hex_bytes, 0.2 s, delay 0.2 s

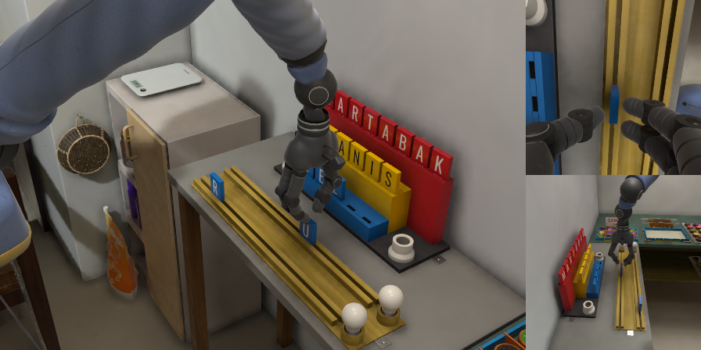R 92 745 1031, -1 100 0, -85 0 -53, 19, tips 0 -21 177, 15 20 178, -15 20 178. Camera 841, 0 54 84, 100 0 0

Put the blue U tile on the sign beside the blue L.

7FC8038008008007FFDF3800800800800800800800800800
